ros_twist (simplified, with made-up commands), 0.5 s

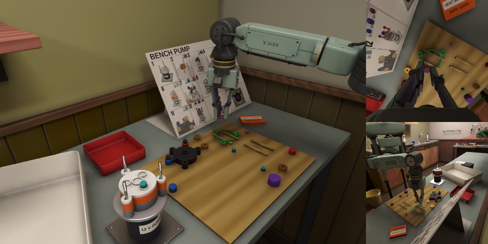R 829 -16 881, 1 -1 -100, -67 -74 0, 13. Base. Camera 200 349 1237, 83 -31 -47, -36 -93 -2

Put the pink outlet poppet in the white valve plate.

twist: {linear: {x: -0.147, y: 0.186, z: 0.062}, angular: {x: 0.00, y: 0.00, z: 0.56}}
gripper: {position: 0.008}
cmd_vel: {linear: {x: 0.000, y: 0.000}, angular: {z: 0.000}}
